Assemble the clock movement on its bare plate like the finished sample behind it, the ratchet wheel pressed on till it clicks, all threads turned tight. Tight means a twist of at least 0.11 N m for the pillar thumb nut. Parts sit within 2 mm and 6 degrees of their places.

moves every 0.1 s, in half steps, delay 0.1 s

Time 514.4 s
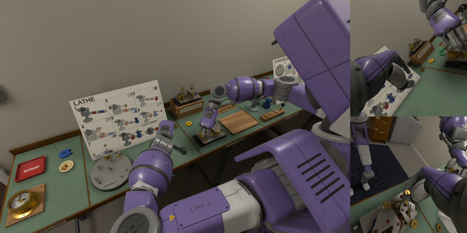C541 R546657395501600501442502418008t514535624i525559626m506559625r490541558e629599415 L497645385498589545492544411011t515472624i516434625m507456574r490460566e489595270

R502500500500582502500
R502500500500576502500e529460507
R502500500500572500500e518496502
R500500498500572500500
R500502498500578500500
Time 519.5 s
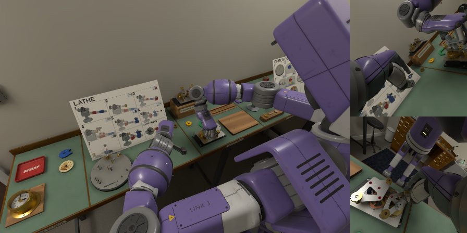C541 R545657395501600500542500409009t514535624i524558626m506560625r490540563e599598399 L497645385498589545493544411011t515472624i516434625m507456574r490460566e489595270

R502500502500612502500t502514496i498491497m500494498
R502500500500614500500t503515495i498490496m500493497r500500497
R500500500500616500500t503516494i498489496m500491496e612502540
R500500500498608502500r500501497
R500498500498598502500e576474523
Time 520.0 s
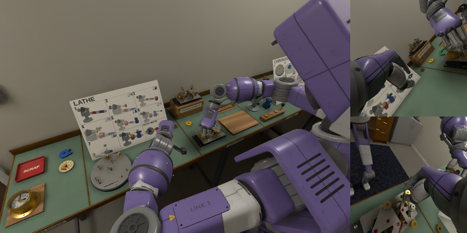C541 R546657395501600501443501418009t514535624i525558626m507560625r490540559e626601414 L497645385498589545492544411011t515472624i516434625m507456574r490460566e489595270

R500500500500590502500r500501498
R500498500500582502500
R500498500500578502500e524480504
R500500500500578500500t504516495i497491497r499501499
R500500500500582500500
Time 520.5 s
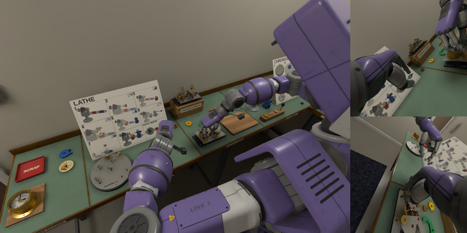C541 R546657395501600500402501482009t514535624i525557625m507560625r490542556e640594418 L497645385498589545492544411011t515472624i516434625m507456574r490460566e489595270

R500500500500586500500
R500500500500592500500
R498500500500604500500
R498500500502612500500e422532479
R498500502502616500500
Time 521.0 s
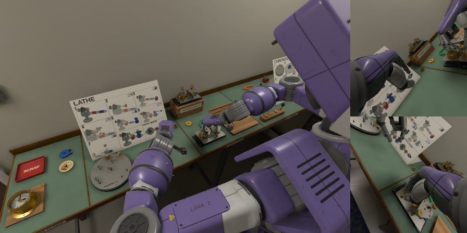C541 R546657394501600499423501563009t516535624i524558626m507560625r489543556e634601415 L497645385498589545493544411011t515472624i516434625m507456574r490460566e489595270

R500498502502592500500
R502498500502546500500e460508482
hold
hold
R502500500500500498500
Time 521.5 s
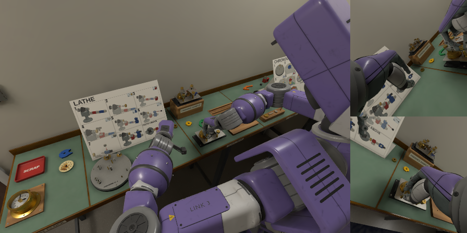C541 R545657394500600500466500594009t516535624i524557626m507560625r489543556e619606410 L497645385498589545493544411011t515472624i516434625m507456574r490460566e489595270

hold
Rt501517494m499492497r500501500
R502498502500498500500t500509497i499495498m499496498
R502498502500496500500t500501500i500499500m500499500r500499500
R502500502500474500500t500499500i500501500m501501500r500499500
R502500502500430500500t500499500i500502500m501502500
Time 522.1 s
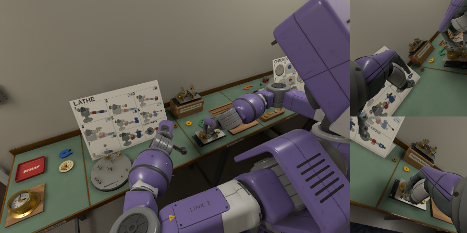C541 R545657394500600500465500594010t516534624i524558626m506560625r489543556e619606410 L497646385498589545493544411011t515472624i516434625m507456574r490460566e489595270

R502500502498398500500t500498500i500502500m500502500e583468533
R504500502498386498500i500503500m500503500
R502500500500390500500t499496500i499506500m500504500r500499503
R502500500498400502500i499506499m500502500r501499505e547456514
R500500500498408500500t499498500i499504499r500500507
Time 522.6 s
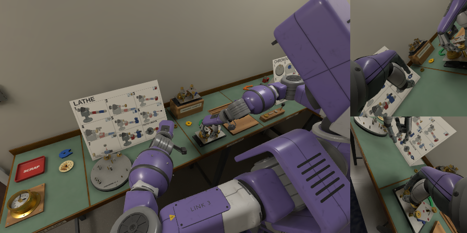C541 R546657395501600500407501537017t516531625i524562626m507564625r489542556e637599416 L497645385498589545492544411011t515472624i516434625m507456574r490460566e489595270

R500498502498414500500i500501500r500499506
R498498502498422502500i500499500m499501500r500499505
R498498504498426502500
R496498502498422502500e477542492
R498500500498412500500r500500501e463560485
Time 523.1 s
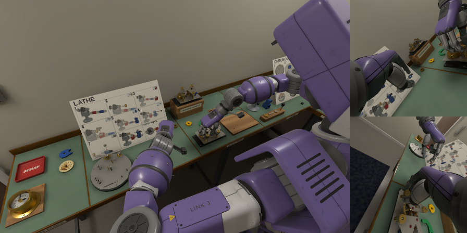C541 R546657395501600500407501462022t515529625i524565625m506565625r490540565e638592417 L497645385498589545493544411011t515472624i516434625m507456574r490460566e489595270

R500502500498404500500
R500500500500396500500
R498500500500390502500
R498500498500386500500e386488456
R498500498502386500500e385472448
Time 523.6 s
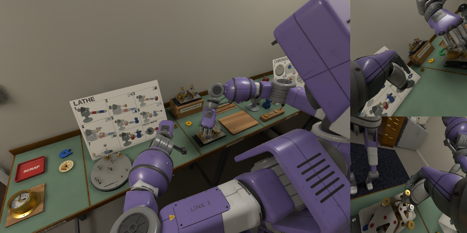C541 R546657395500600499473499404021t515529625i524565625m506565625r490540566e621602411 L497645385498590545493544411011t515472624i516434625m507456574r490460566e489595270

R498500500504384500500
R498500502502404500500
R498500502502446498500
R500500502
hold
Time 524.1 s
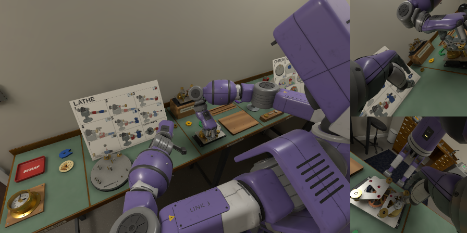C541 R545657395500600498555499416021t515529625i524565625m506565625r490540566e597598398 L497645385498589545493544411011t515472624i516434625m507456574r490460566e489595270

R500500502502500500500
hold
hold
Rt500505499i500496500m500496500
Rt500506499i500495500
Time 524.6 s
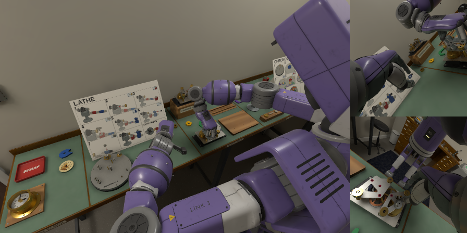C541 R545657395500600500555499417021t515529625i524565625m506565625r490540566e597598398 L497645385498589545493544411011t515472624i516434625m507456574r490460566e489595270

Rt500506500i500495500m500496500
Ri500495500m500496500
Rt500498500i500497500m500496500
Rt500503499i500498499m500499500
Rt501510497i499496498m500497498r500500498
Rt501517495i498493498m500495497r500500497
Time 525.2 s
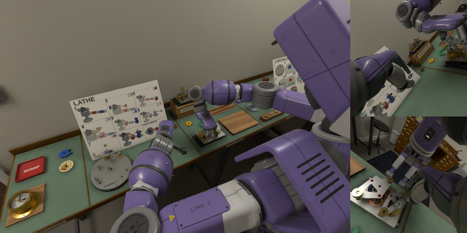C541 R545656395500600500555500417012t515533624i524560626m506560626r490540566e597598398 L497645385498589545493544411011t515472624i516434625m507456574r490460566e489595270

R500500500500516500500t502518494i498492498m500493497
R502500500500560500500i498491497m500493497r500500497e550504540
R502502500500598502500m500493497r500500497
R502500500500614500500e610514562
R502500500500614500500r500501497e613508554
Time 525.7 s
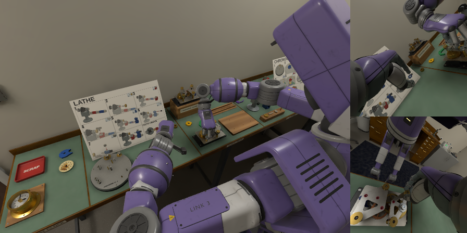C541 R545657395500600501509501400009t515535624i524559625m506559625r490540561e607599405 L497645385498589545493544411011t515472624i516434625m507456574r490460566e489595270

R502500500500614500500
R502500500498610502500e604490535
R502500500498602502500r500501497
R500500500500592502500e560456517
R500500498500582502500
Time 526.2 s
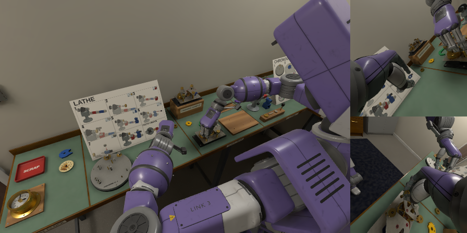C541 R546657395501600500421501439009t515536624i524560625m506560625r490542557e633598416 L497645385498589545492544411011t515472624i516434625m507456574r490460566e489595270

R500500498500572502500e519446506
R500500498500568500500
R500500498500568500500
R500500498498576500500
R500500498498582500500e486526497
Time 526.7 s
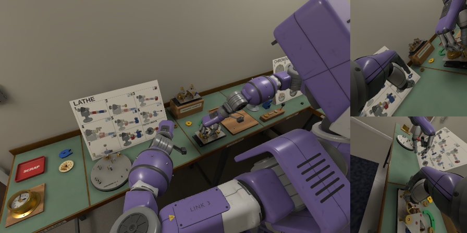C541 R546657395501600500400501501009t514536624i524560625m506560625r490542556e639587418 L497646385498589545493544411011t515472624i516434625m507456574r490460566e489595270

R498500498500588500500
R498500500502604500500e441534487
R498500500502614500500
R498500500502614500500e407532468
R498500500502588500500
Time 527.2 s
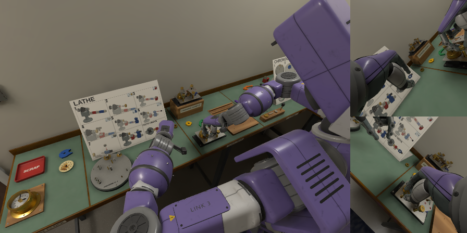C541 R546657394500600499440500580009t514536624i524559625m506560625r490542556e628596415 L497645385498589545493544411011t515472624i516434625m507456574r490460566e489595270

R500500500502544498500
R500500500500514498500t505517494r500501499
Rt505514496m500494498
hold
R500500500502498500500t502507498i499496499m500497499
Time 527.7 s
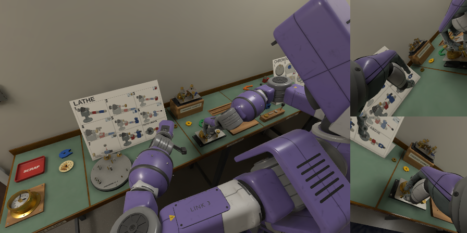C541 R546657394500600500466500594010t515535624i523559625m506559625r490543555e618599411 L497645385498589545492544411011t515472624i516434625m507456574r490460566e489595270

R500498500504496500500t499500500i500499500m500500499r500499501
R500498500506470501500t499500500i500501500m500501500
R502500500506428503500t499499500i500502500m500502500e563474526
R504500500505398506500t500499499i500503500m500502500
R504500502505388506500t499498499i500503500m500503500e599464527
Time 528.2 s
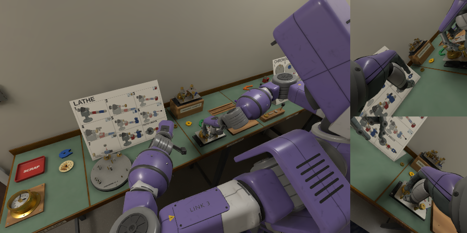C541 R546656394497600504435495576014t515533625i524561626m506561625r490542556e624596414 L497645385498589545493544411011t515472624i516434625m507456574r490460566e489595270

R504500502503410506500t499497499i500503500m500503500
R502502502500458504500t500497500m500502500r500500501
R500506500r500499504
Rr500499505
R500502500r500499505
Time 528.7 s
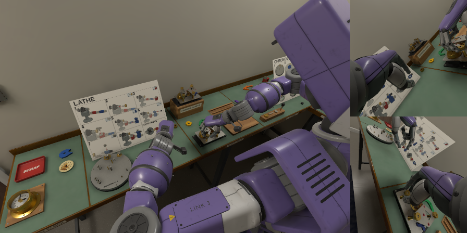C541 R546657394492600503406492534020t514529624i524564626m506565625r490541559e638591417 L497646385498589545493544411011t515472624i516434625m507456574r490460566e489595270

Rr500499505
Rr500499505
hold
hold
Rt501504500i500494499m500496500
Ri500494499
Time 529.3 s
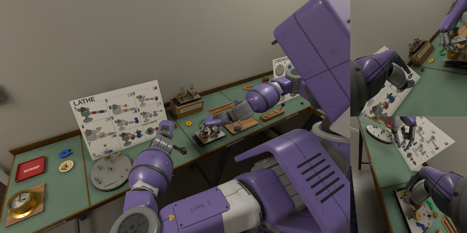C541 R546657394492600503407492535021t514529624i524564626m506565625r490540566e638592417 L497645385498589545493544411011t515472624i516434625m507456574r490460566e489595270

Rt500504500i500495500m500496500
Rt500504500i500501500m500496500
Rt500499500m500496500
Rt501504499i499497499m500499499
Rt501513496i499492498m500495497r500501498
Rt502519493i498489497m499492496r500500497
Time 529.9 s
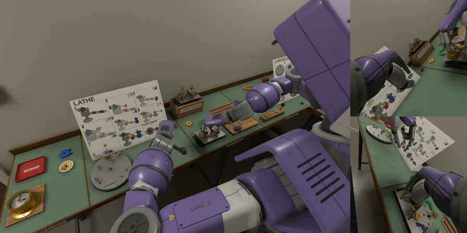C541 R546657395492600503407492535013t515533624i524560625m506560625r490540566e638592417 L497645385498589545493544411011t515472624i516434625m507456574r490460566e489595270

R502500500500510500500t501516494i499491497
R502500500500530500500r500500497
R502500500500544500500t501514495r500500497e471518495
R502500498500550500500
R504500498502552500500t502514495i498491497m500491496r500501497
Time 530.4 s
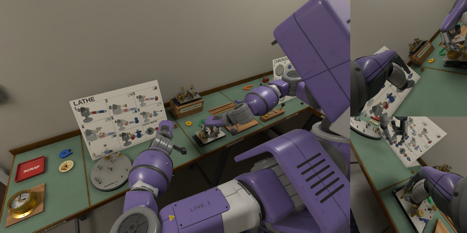C541 R546657394493600504417492555009t515536623i525559625m505560625r490540561e635594417 L497646385498589545493544411011t515472624i516434625m507456574r490460566e489595270

R504500496502550500500t502517494i497490497m500490496e453516486
R504500496500538500500t503519493i497488496m500489495r500501497
Rt503520492i497487495m500487494r500501497
R504500498500506498500i497486494
Rr500501498
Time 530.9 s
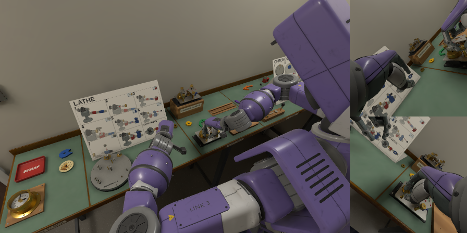C541 R546657394494600507439491578008t515537623i525559625m506561625r490542557e626598414 L497646385498589545493544411011t515472624i516434625m507456574r490460566e489595270

Rr500501499
R504500498500506500500
R504500498500520500500
R504500498500524498500
hold
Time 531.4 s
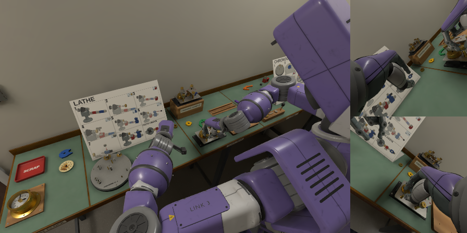C541 R546657394495600508447491584008t514537623i525559625m506561625r490543556e624599413 L497646385498589545493544411011t515472624i516434625m507456574r490460566e489595270

hold
Rt504520492i496485495m500485493
hold
R504500498500508500500
R504500496498522500500
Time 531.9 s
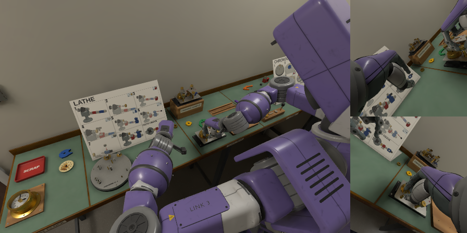C541 R546657394495600508450491586009t515537623i524560626m507561625r490543556e622600412 L497646385498589545493544411011t515472624i516434625m507456574r490460566e489595270

R502502496498524498500
Re486498495
hold
hold
R504502496500514498500
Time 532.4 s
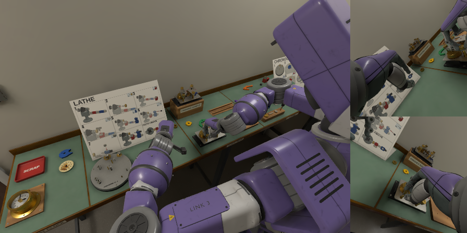C541 R546657394496600508462491592009t514537623i524559626m508561625r490543556e618601411 L497646385498590545493544411011t515472624i516434625m507456574r490460566e489595270

R503502494500526498500
R501502494500520498500t506520492
hold
R504502496
R504502496498500500500
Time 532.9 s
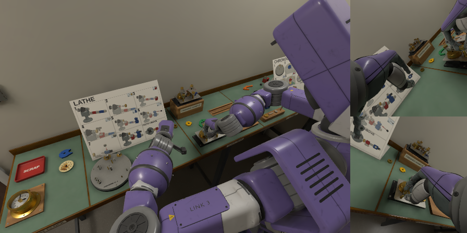C541 R546657394498600509474491596008t513537623i524559626m508561625r490543556e615603409 L497646385498589545493544411011t515472624i516434625m507456574r490460566e489595270

hold
hold
R500500500500500500500t508520492i497484493
hold
R502500498
hold
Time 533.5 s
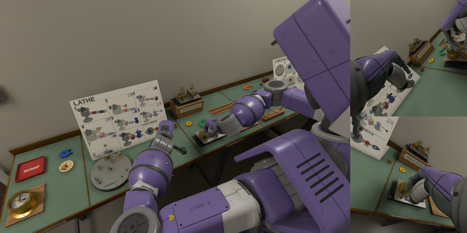C541 R546657394497600509474490596008t514536624i525558625m508560625r490543556e615603409 L497645385498589545493544411011t515472624i516434625m507456574r490460566e489595270

hold
hold
R500500500500500500500
hold
hold
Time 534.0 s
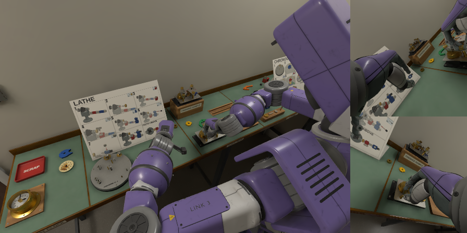C541 R546657394497600509475490596008t515536624i525559625m507558625r490543556e615603409 L497645385498589545493544411011t515472624i516434625m507456574r490460566e489595270

hold
Rt506519493i496487495m498490495
Rt503508498i498495498m499496498
Rt500499500i500501500m501500500
Rt500499500m501502500
Rt500498500i500501500m501502500
Rt500498500i500502500m500502500
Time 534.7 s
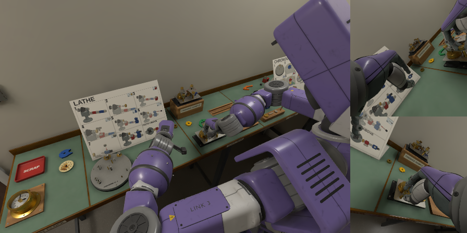C541 R546657394497600509474490596012t515534624i526561626m507561625r490543556e615603409 L497645385498589545492544411011t515472624i516434625m507456574r490460566e489595270

Rt500496500i500504500m500504500
hold
hold
Ri499501500r500499504
Rt500499500r500499505
Rm499500500r500499506
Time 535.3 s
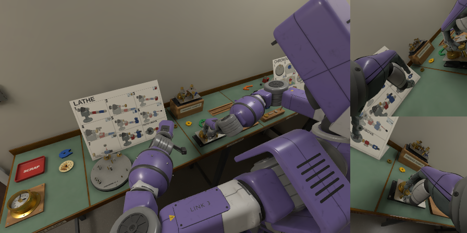C541 R546657394497600509474490596020t515530624i525565626m507564625r490543556e615603409 L497645385498589545493544411011t515472624i516434625m507456574r490460566e489595270

Rr500499505
Ri499500499r500499505
Rr500499504
Ri499500500
R500498498500496500500
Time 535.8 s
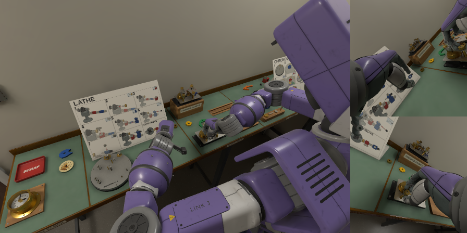C541 R546657394497600509474490596020t515529624i524565625m506565625r490541565e615603409 L497645385498589545493544411011t515472624i516434625m507456574r490460566e489595270

R500496496498492498500
R502496500498468498500
R502498502500438498500
R502500504500422500500e575468533
R502500504498418500500
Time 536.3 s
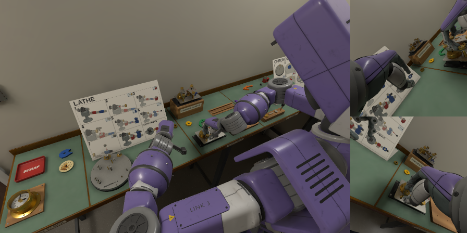C541 R546656394496600508451491587021t515529624i523565625m506565625r490541566e621600412 L497645385498589545493544411011t515472624i516434625m507456574r490460566e489595270

R500498504498416500500e578466523
R498498504498418502500
R500500502500444502500
R500504502500476502500
R500506500
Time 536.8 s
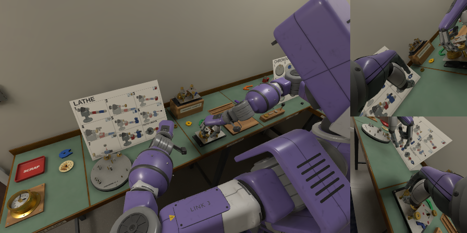C541 R546656394492600504407491536021t515529624i523565625m506565625r490541566e639593417 L497645385498589545492544411011t515472624i516434625m507456574r490460566e489595270

hold
hold
hold
Rt500503500i500495500m500496500
Rt500504500
Ri500495500m500496500
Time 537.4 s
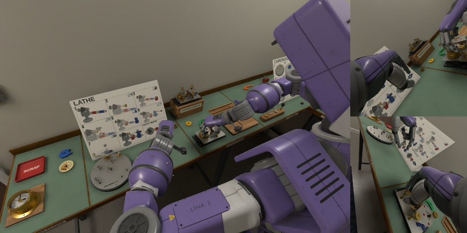C541 R546657394492600503406491534020t515530624i523564626m506564625r490541566e639593418 L497645385498589545493544411011t515472624i516434625m507456574r490460566e489595270

Rt500503500i500496500
Rt500503500i500500499m500501500
Rt500501500i500497499m500499500
Rt501510497i499493498m500494498r500500499
Rt502519493i498488496m499489495r500500497
R500500500500508500500t503523490i497486495m499488494
R500500498500528500500t503522491r500500497e482508498
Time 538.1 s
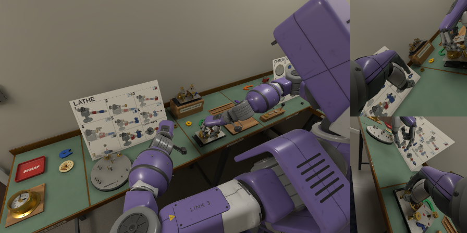C541 R546657395492600503407491535009t515535624i524559625m506559625r490541564e639593418 L497645385498589545493544411011t515472624i516434625m507456574r490460566e489595270

R502500498500544500500t503522491m500489495r500500497
R502500498500548500500i498486495
R504500498500550500500r500500497
R504500498500550498500e453514486
R504500496500544498500t505521492m499485494r500501497
